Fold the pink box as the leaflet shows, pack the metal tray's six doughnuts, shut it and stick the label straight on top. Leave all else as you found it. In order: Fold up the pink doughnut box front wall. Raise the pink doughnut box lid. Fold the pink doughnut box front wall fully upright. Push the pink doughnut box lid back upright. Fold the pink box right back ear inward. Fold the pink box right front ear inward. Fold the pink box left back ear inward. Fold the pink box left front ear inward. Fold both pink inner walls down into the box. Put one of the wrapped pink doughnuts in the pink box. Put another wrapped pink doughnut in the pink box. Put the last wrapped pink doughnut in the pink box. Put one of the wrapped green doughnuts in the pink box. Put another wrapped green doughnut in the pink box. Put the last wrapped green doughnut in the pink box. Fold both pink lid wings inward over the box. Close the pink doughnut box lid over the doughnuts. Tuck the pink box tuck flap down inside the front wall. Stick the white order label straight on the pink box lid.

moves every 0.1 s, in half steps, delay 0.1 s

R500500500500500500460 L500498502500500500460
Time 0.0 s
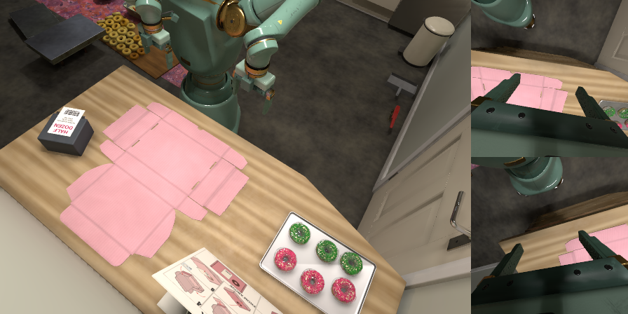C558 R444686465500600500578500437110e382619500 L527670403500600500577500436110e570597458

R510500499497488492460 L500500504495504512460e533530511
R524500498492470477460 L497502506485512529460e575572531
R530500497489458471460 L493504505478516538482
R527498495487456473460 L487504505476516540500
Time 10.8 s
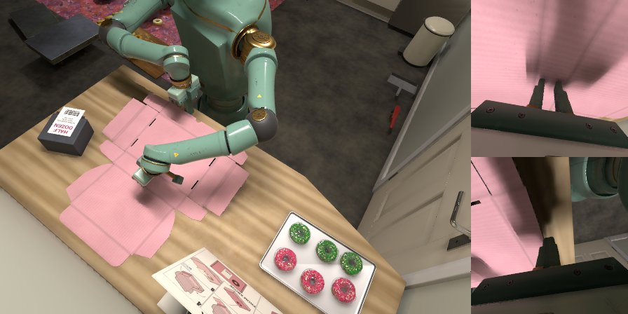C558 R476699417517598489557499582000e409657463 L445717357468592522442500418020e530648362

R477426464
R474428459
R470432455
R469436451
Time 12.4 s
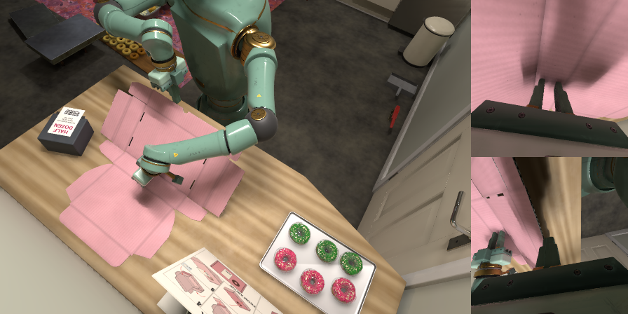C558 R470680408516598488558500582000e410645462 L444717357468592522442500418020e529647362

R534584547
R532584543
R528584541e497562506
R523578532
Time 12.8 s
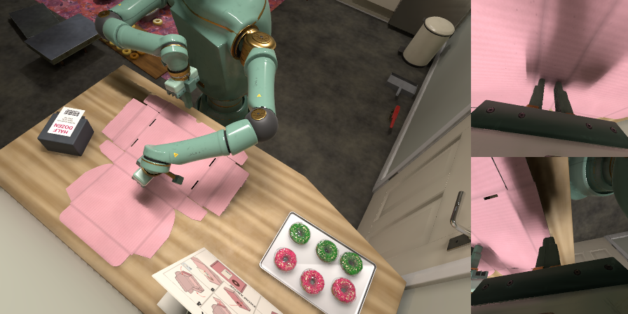C558 R477698418517598488558500582000e409658463 L445717357468592522442500418020e529647362

R516568524 L504518500
R509546513 L508492505
R504524504 L515464512500500498520
R502516502 L538448526502500504500
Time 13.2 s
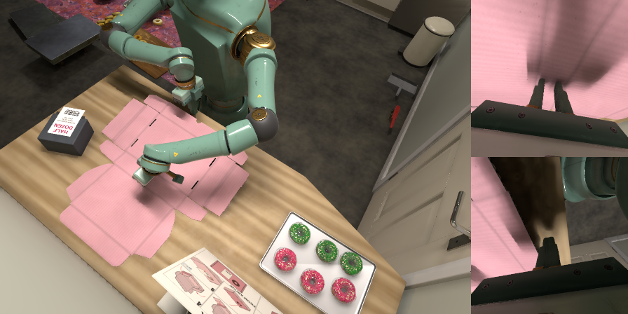C558 R480709421517598488558500582000e409664464 L445716358469593522442500418021e530647362

R502518504 L562460540505500509526
R502522502 L572478545509500511500
R500524500 L570494547509502511500
R498520500 L552516543e561512516
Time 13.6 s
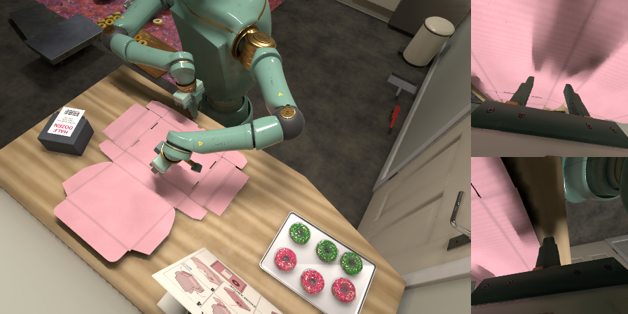C558 R480713422517598488557500582000e409667465 L459708366463589526443500418060e547645364

R498516498e502520504 L531536535e529508509
R498514498 L514546521
R496512496 L505544507
R495506493 L502528502
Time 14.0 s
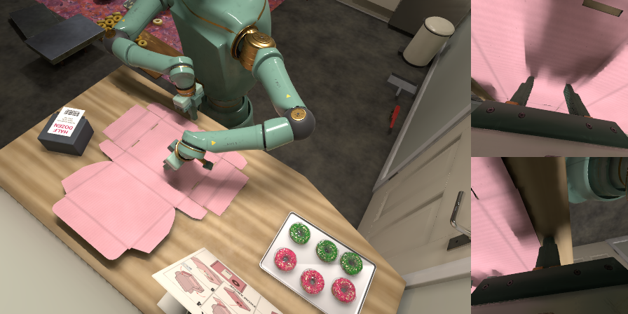C558 R479717421517598488558500582000e410671466 L465716372462588527442500419060e555648366

R495502491 L502514502
R491502487 L504518502
R491502487 L504520502
L504522502
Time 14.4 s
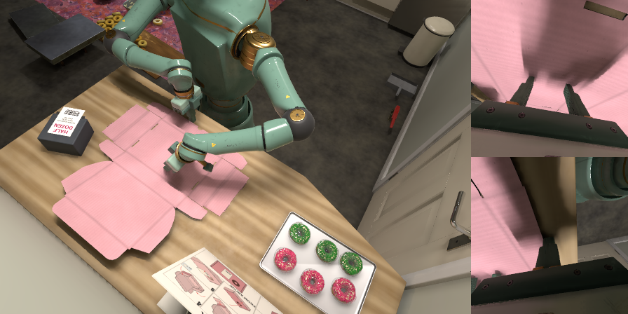C558 R478717419517598489557499582000e410672466 L465717372461588527442500419060e555649366

L504522502500500498500
hold
hold
R495492491
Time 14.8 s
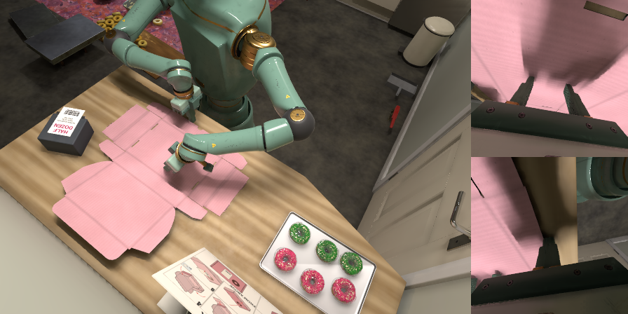C558 R478717419517598489557499582000e410672466 L465717372461588528442500419060e555649366

R493484489
R491476487
R489472485
R488466481
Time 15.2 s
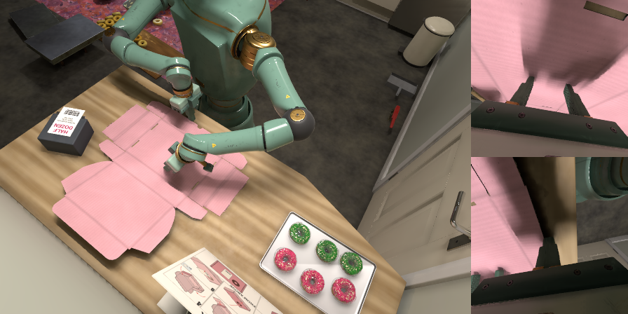C558 R477714419518598490557498582000e409670465 L464717372461588528442500419060e555649366

R484462474
R481464468
R475470463
R477480466
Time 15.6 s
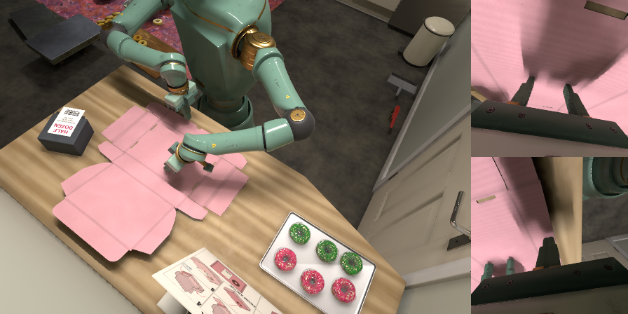C558 R474707413517598489558499582000e409664464 L464717372461588527442500418058e555649366

R475488465
R475496463
R475506463
R475516465e510520499
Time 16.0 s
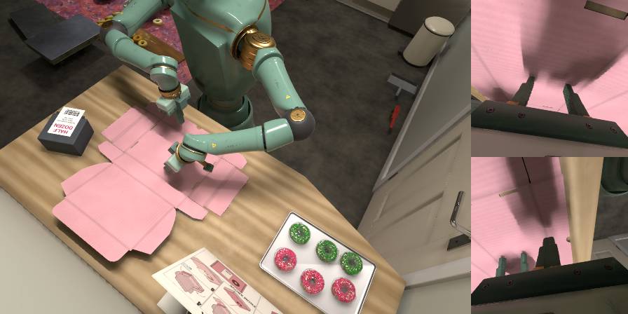C558 R468705406517598489557500582000e410662463 L464717372461588528442500418058e555649366

R477522468
R481528472
R486530479
R493520487
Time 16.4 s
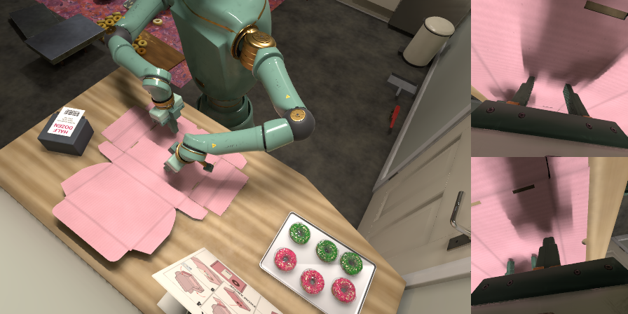C558 R464710399517598489558499582000e412667463 L464717372461588528442500418058e555649366

R500504498 L504518504
R507482511 L504500504
R516466524 L504476504
R528464539 L506440501
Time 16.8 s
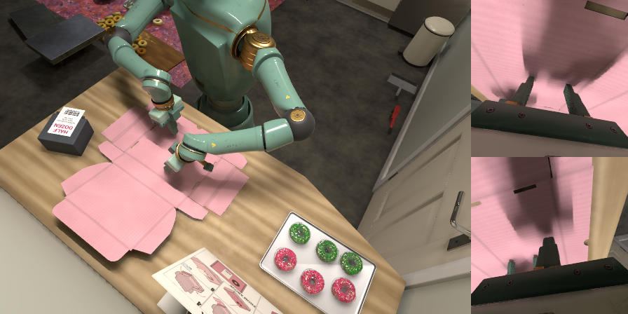C558 R464709400517598488558500582000e412667463 L465716372462588528442501418060e555649366

R535468552 L508414497
R538464562 L507414491
R536454566500500498500 L495424487500502500500
R528438561498502496500 L464448500502504500500e467470491
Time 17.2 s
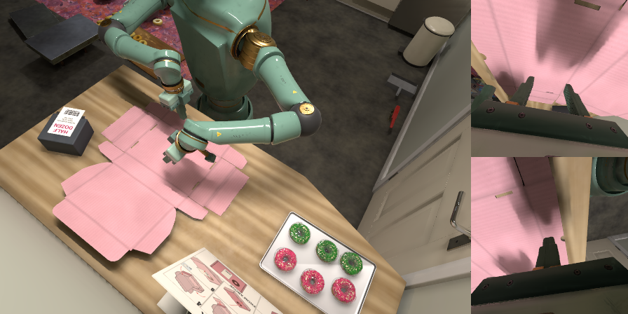C558 R473699414517598487558501582000e408659464 L466697370462588527442500419060e558644367

R517432550496502496500 L436472518502506500500
R500464516500500498500 L438486520
R489502487506498503500 L456494516
R494510483 L479498506
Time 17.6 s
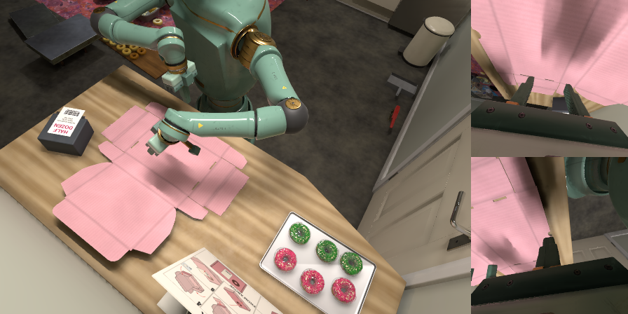C558 R474691419518597486558501581000e405652465 L454693374463588529440501420060e548640364

L494498501
hold
R500500502
hold
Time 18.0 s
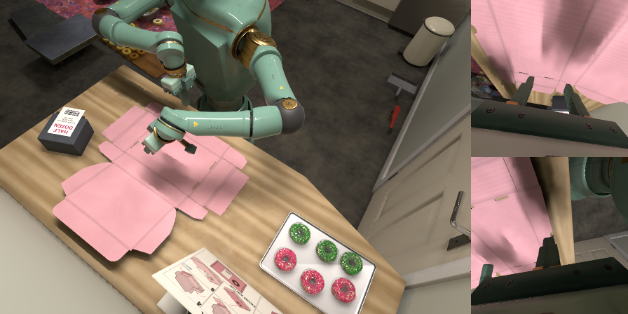C558 R473692417517598488558500582000e406652465 L453693374462588529440500420060e545639364

hold
R500500500
R498500498
hold
hold
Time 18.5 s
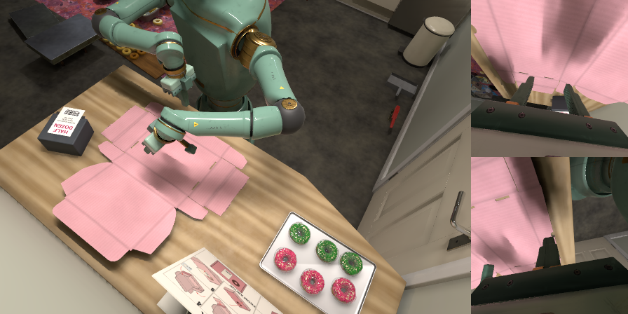C558 R473692417517598488558500582000e406653465 L453693374462588529440500420060e545639364

R502500502
Re502506498
hold
hold
B500500503
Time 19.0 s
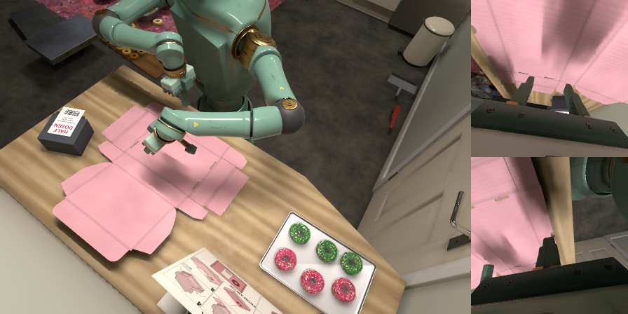C558 R473692417517598488558500582000e406653464 L453693374462588529440500420060e545639364

B500500511
B500499524
B500499536
B500499547
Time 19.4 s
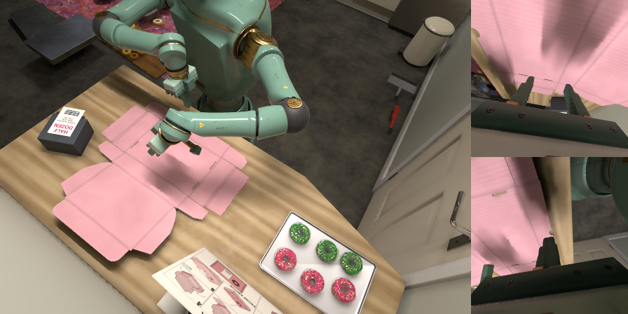C558 R476692415518598488554500584000e408653461 L457693372461588528443501418060e551639366

B499498557
B499497564
B500497569
B500498573
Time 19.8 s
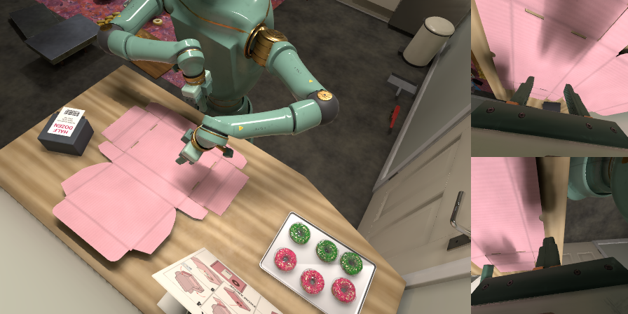C558 R491692412519598492539500592000e416653445 L480693366457588521457500409060e573639375

B499498574
B499497573
B500497568
B500498562
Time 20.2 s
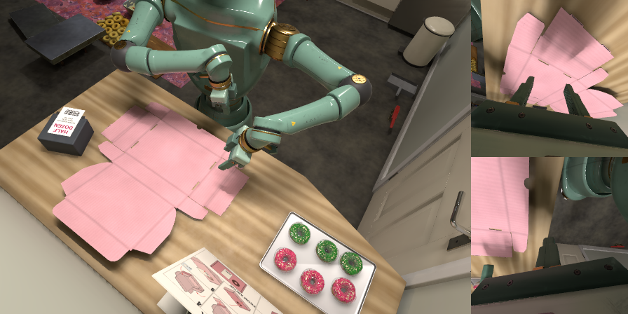C558 R514692411521598497515500599000e435653422 L515693364453588509482500402060e605639398

B500498555
B500499545
R498498502500500500500 B499499533
B499499521
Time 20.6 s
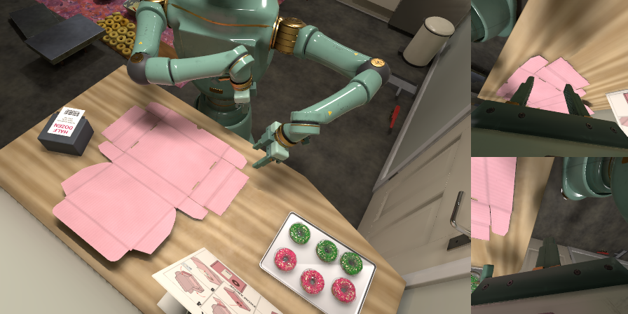C558 R527692413521598500501500600000e445653414 L534693366452588502496500400060e616639411

hold
hold
hold
hold
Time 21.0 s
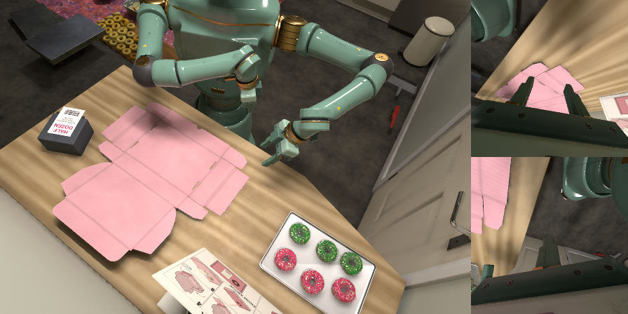C558 R530692414521598501497500600000e448653412 L539693367452588501500500400060e619639415

hold
R474494481498504498500 L482500494504494496512
R444488460494510497500 L465500487507486495500
R415482442492518495500 L444500478509486493500
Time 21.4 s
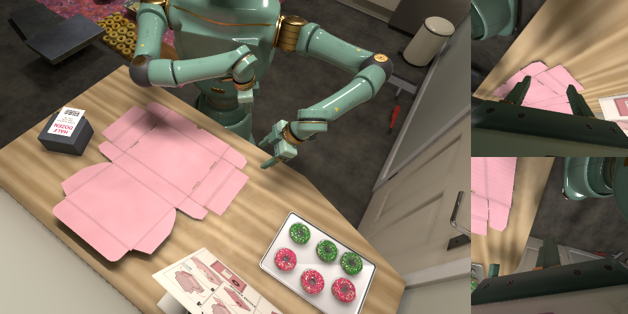C558 R526691411522598499500501600000e445653412 L537693366454589501503503400072e618639414

R398480430491524493500 L434500474511490493500
R385482424489528491500e387514521 L424502473513502495500
R381486424489530491500e388522531 L418502474510514501500
R376490428489530491500e394522540 L426504479505528507500
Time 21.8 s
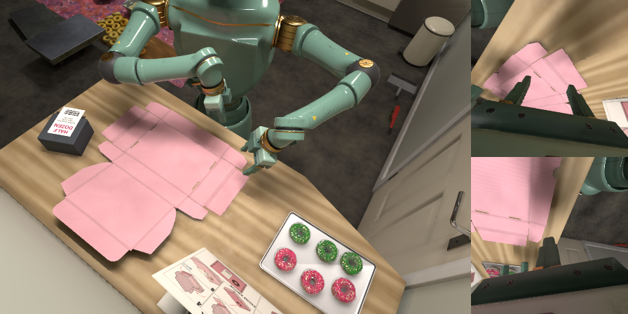C558 R499687393527595485522509597000e417655417 L519694360457590509504512401072e599636400

R376492432489530489500e399524548 L441508486501540510500
R376496436489532489500e410526554 L457512492497546514500
R373498437491532491500e418526558 L466516497494546518500
R371502439491530491500 L478522500492546517500e469550485
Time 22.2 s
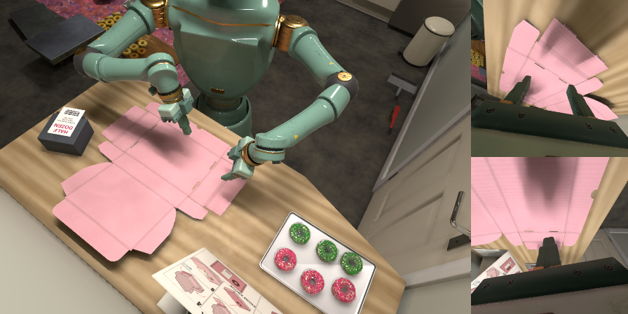C558 R471686378530591471545514588000e396661429 L508697357454586524470510405072e586643393

R371504441491530489500 L488528501492546517500e475562490
R371506443491530489500 L494536501492536515500e484560494
R371506445491528491500 L498542504493524511500
R370508449491528491500 L500546504495512506500
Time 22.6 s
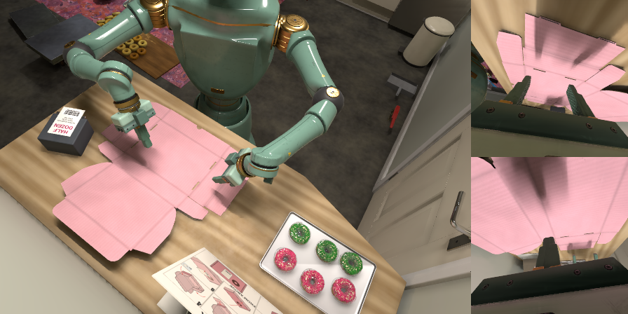C558 R445687367529587460563514577000e387665438 L506703357453582532445501416072e583653392

R368510449491528489500 L500546502
R366512449491526489500 L500536500
R368514449491526491500 L502524500
R368516449491528491500 L502518500
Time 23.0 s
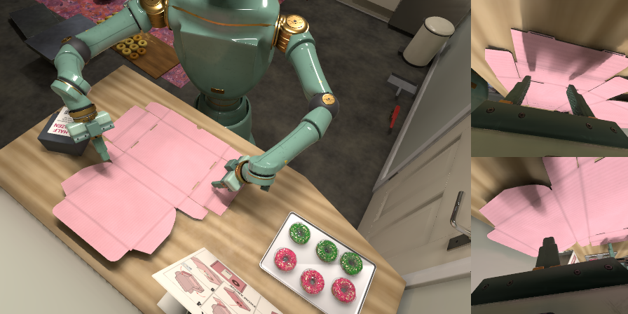C558 R415690355527582449578513561000e380668448 L506712358453582533442500418072e582660392

R370518449493528489500 L500516500
R374522450493528489500 L500516502
R388526451493528489500 L500518502
R434534453495520491500 L502516500
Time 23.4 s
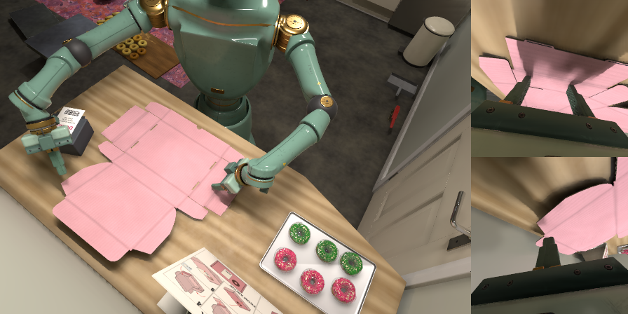C558 R386695344522577440590508543000e381670448 L506716358453582533442500418072e581662392

R484540458496510496500 L502518500
R503526472
R505508488 L502518500
hold
